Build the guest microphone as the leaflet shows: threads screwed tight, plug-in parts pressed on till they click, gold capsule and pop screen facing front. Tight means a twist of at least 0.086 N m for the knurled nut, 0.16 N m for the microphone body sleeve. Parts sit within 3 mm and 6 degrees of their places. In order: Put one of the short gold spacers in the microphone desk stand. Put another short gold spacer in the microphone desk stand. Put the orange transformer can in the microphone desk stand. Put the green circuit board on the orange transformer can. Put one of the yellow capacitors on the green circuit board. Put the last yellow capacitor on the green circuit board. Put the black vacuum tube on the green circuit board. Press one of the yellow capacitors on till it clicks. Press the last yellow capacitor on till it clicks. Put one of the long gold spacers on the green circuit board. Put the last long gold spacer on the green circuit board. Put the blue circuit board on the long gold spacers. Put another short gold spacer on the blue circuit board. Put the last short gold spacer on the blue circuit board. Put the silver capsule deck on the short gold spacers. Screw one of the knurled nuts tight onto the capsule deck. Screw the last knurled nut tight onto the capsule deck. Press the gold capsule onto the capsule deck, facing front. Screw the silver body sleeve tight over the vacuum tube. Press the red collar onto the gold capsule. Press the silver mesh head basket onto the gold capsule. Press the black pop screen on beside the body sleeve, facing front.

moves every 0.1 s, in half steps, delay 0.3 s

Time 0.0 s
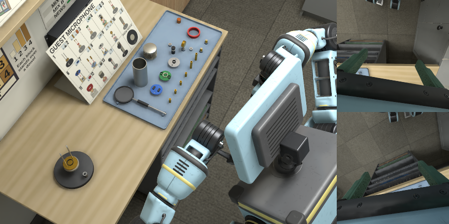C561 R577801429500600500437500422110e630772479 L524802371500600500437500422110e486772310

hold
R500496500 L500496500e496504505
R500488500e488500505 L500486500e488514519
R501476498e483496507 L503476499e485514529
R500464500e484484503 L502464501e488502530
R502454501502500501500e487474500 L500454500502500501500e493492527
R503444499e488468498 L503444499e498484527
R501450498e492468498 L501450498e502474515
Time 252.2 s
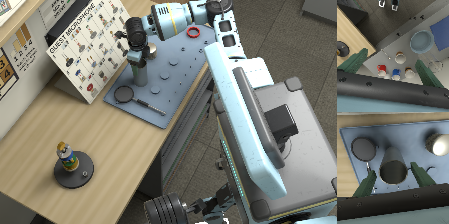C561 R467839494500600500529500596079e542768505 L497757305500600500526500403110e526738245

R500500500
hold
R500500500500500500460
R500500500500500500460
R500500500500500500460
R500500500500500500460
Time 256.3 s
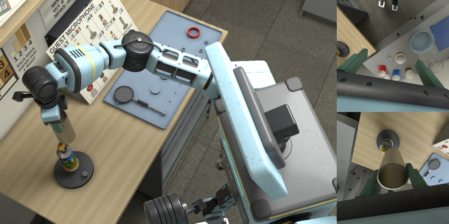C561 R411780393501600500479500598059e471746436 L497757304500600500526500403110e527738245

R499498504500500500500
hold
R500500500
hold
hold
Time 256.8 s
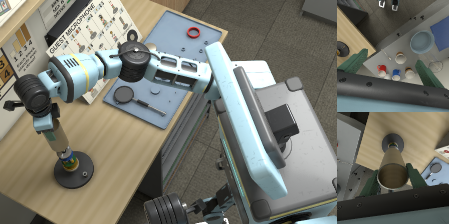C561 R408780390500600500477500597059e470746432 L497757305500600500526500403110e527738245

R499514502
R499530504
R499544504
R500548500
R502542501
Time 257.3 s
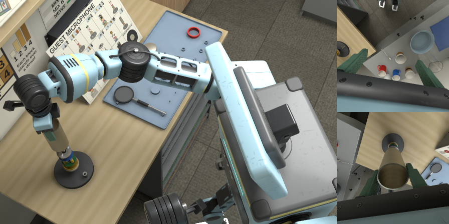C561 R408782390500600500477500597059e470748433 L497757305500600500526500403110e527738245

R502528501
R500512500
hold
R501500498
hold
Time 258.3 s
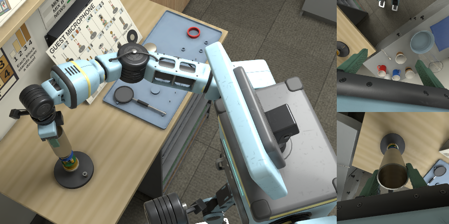C561 R408793390500600500477500597059e469753436 L497757305500600500526500403110e527738245

R500510500
R500510500
R500510500
R500510500
R500512500
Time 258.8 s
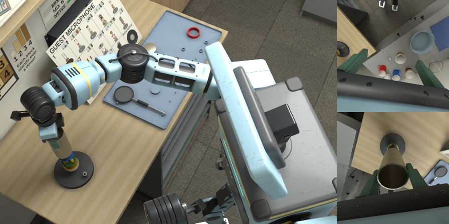C561 R408796390500600500477500597059e469754436 L497757305500600500526500403110e527738245

R500512500
R502510501
R502508501
R500510500
R501510498
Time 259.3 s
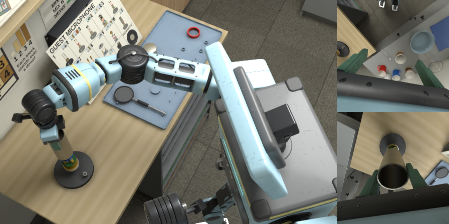C561 R408799390500600500477500597059e469756437 L496757305500600500526500403110e527738245

R501512498
R500510500
R499510502e499498502
R500510500
R500510500
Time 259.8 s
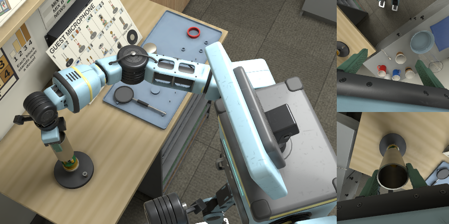C561 R408802390500600500477500597059e469758438 L496757305500600500526500403110e527738245

R500510500
R500510500
R500510500
R500510500
R500510500
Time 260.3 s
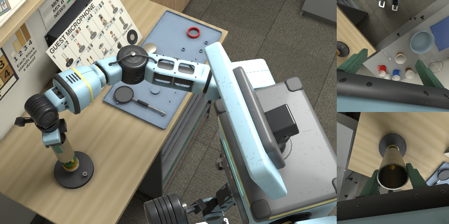C561 R408805390500600500477500597059e469758438 L497757305500600500526500403110e527738245

R500510500
R500510500
R502512501
R502512501
R500510500
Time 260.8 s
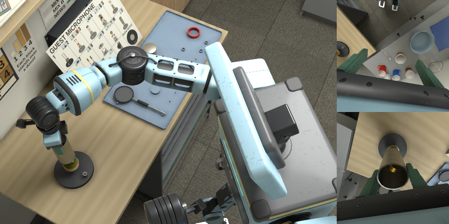C561 R408808390500600500477500597059e469760438 L497757305500600500526500403110e527738245

R500508500
R500510500
R500510500
R500510500
R500510500
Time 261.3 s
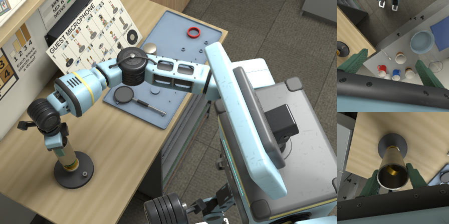C561 R408811390500600500477500597059e469762439 L496757305500600500526500403110e527738245

R500512500
R500512500
R500510500
R500508500
R500510500
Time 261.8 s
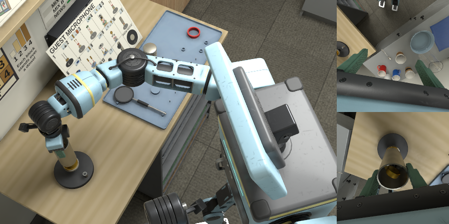C561 R408815390500600500477500597059e469763439 L497757305500600500526500403110e527738245

R500510500
R500510500
R500510500
R500512500
R500510500
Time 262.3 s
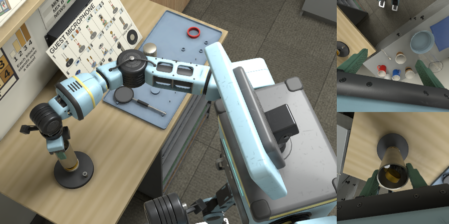C561 R408818390500600500477500597059e469765439 L497757305500600500526500403110e527738245

R500510500
R500510500
R502510501
R500510500
R500510500
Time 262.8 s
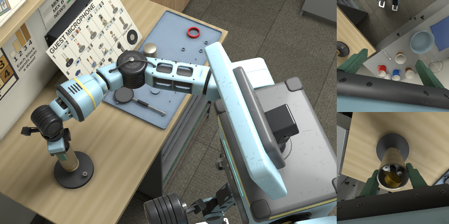C561 R408821390500600500477500597059e469766439 L497757305500600500526500403110e527738245

R500512500
R500510500
R500498500
hold
hold
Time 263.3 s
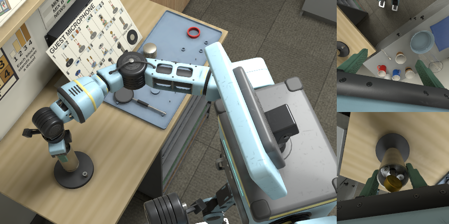C561 R408824390500600500477500597059e469768439 L497757305500600500526500403110e527738245

hold
hold
hold
R500498500502544501500
R500498500502590501500
R500498500502608501500
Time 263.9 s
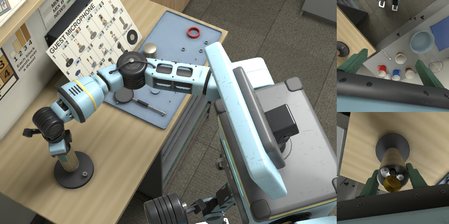C561 R408824390500600500477500597059e469768440 L497757305500600500526500403110e527738245

R500498500502608501500e499496497
R500498500501608503500
R500498500501608503500
R501498498502610501500e499498496
R501500498502610501500
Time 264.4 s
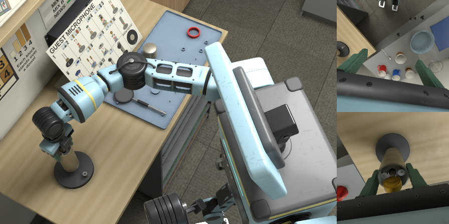C561 R408824390500600500565500576059e469768440 L496757305500600500526500403110e526738245

R501500498502608501500
R501500498501608503500e501498498
R501500498501610503500
R498500499501610503500
R498500499501610503500e499498502
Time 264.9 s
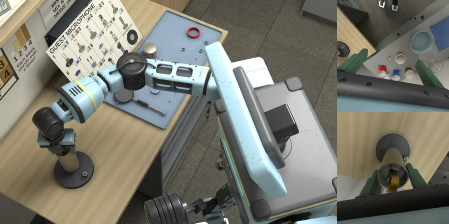C561 R409824390500600500599500485059e469768439 L497757305500600500526500403110e527738245

R498500499501610503500
R498500499501608503500
R498500499503608503500
R498500499503610503500e501496498
R498500499503608503500
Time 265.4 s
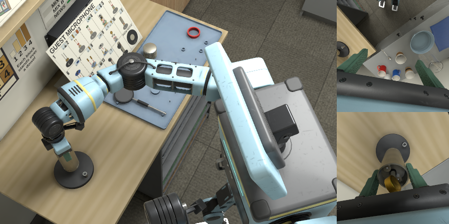C561 R409824390501600499538499408059e468769439 L497757305500600500526500403110e526738245

R498500499503608503500
R498500499503610503500e499498497
R498500499504610501500
R498500499504608501500
R498500499502610501500e499498497
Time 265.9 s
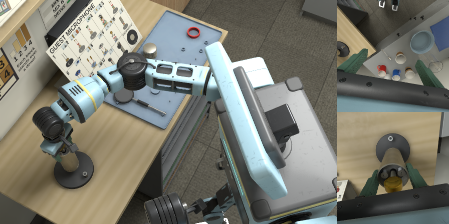C561 R409824390500600499441499419059e469769440 L497757305500600500526500403110e527738245

R498500499502608501500
R498500499502608501500
R498500499502602501500
R498500499502566501500
hold
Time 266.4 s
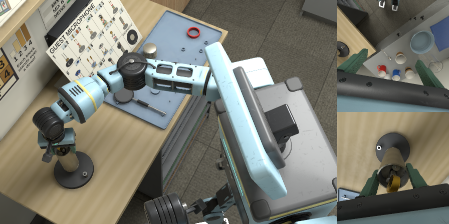C561 R408824390500600500400500508059e468769439 L497757305500600500526500403110e526738245

hold
hold
R498500499500500500510
R498500499500500500507
hold
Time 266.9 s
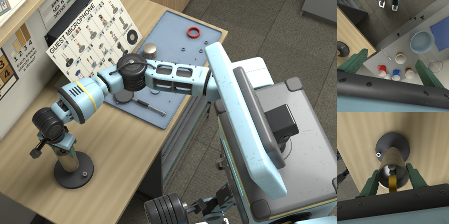C561 R408824390500600500407500536059e468770439 L497757305500600500526500403110e527738245

hold
R502500501502474501500e501492503
R502500501500432500500
R501500503500404500500
R499502502501394498500
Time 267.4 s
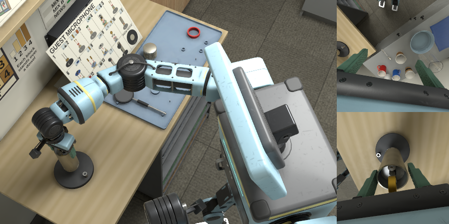C561 R408824390500600500404500529066e468769439 L497757305500600500526500403110e526738245

R499500502501392498500e501496498
R500500500501392498500
R500498500500394500500
R500502500501392498500
R497500501501390498500e500496500
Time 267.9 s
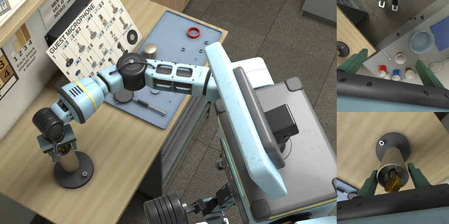C561 R408824390500600500421500438066e469769439 L497757305500600500526500403110e527738245

R500500500501390498500
R500500500501392498500
R500500500501394498500
R500500500499394497500e500494500
R502500501499392497500
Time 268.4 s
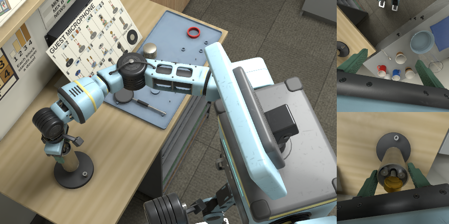C561 R408824390500600501511501401066e469769439 L497757305500600500526500403110e527738245

R500498500500392500500
R500500500500392500500
R500500500501392498500e500496500
R500500500501392498500
R501500498500392500500
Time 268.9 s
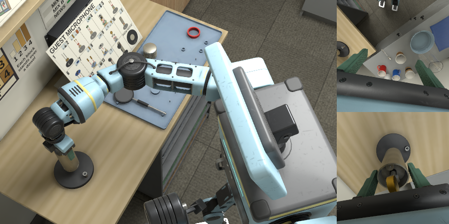C561 R408824390500600500590500457066e469769440 L497757305500600500526500403110e527738245

R503500499500392500500
R503500499501394498500e501496498
R501500498501394498500
R499498497500392500500
R500502500501392498500
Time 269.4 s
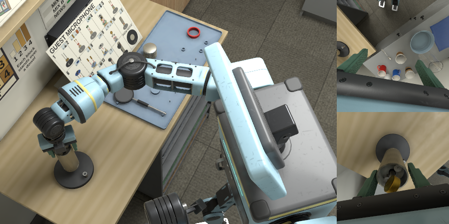C561 R409824390500600501585500553066e469768440 L497757305500600500526500403110e526738245

R499500502501416498500e500496500
R500500500500460500500
hold
hold
R500500500500500500460
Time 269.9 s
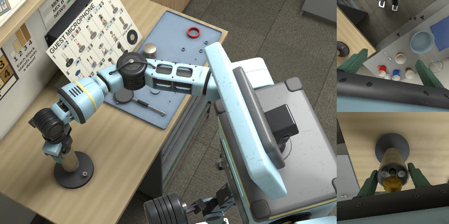C561 R409824390500600501523499597066e468768439 L496757305500600500526500403110e526738245

R500500500500500500460
R500500500500500500460
R498500499500500500490
R500500500500500500490
R500500500500500500490
hold
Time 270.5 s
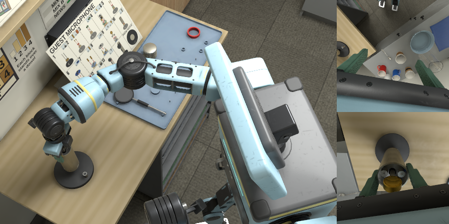C561 R409824390500600500522500598059e469768440 L497757305500600500526500403110e527738245

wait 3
R500500500500544500500
R500500500500590500500
R500500500500606500500e501498498
R500500500499608502500
R499500502499608502500
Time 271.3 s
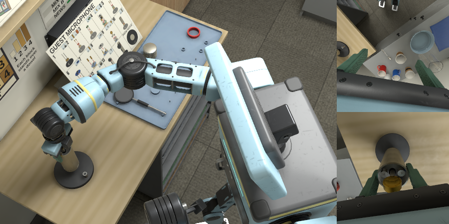C561 R409824390500600500552500585059e469769440 L497757305500600500526500403110e526738245

R499500502499608502500
R499500502501608503500e500496500
R499500502501606503500
R499500504501606503500
R499500504501608503500
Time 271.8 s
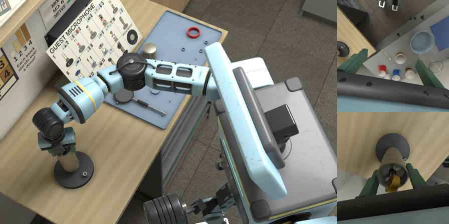C561 R409824390500600500600500501059e468768439 L496757305500600500526500403110e527738245

R499500504501610503500e501496504
R499500504501608503500
R499500502503608503500
R499500502503608503500
R499500502503608503500e501496503
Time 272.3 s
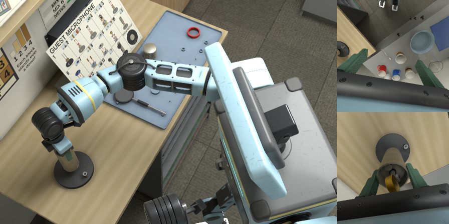C561 R408824390501600499554499416059e468768439 L496757304500600500526500403110e526738245

R499500502503608503500
R499500502503608503500
R502500501504610501500
R502500501502608501500e501496496
R503500499502606501500
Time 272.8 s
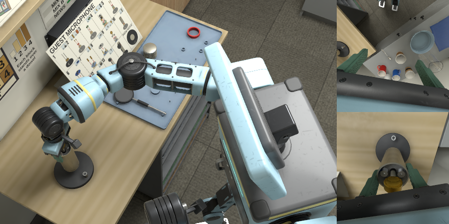C561 R408824390500600499458499409059e468769440 L497757305500600500526500403110e526738245

R501500498502608501500
R501500498502608501500
R501500498502608501500e498498499
R501500498502600501500
R501500498501562503500
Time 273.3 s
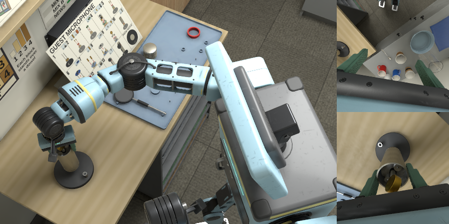C561 R408824390500600500401500487059e469770439 L497757305500600500526500403110e527738245

hold
hold
R501500498499500502500
hold
R501500498501500503510
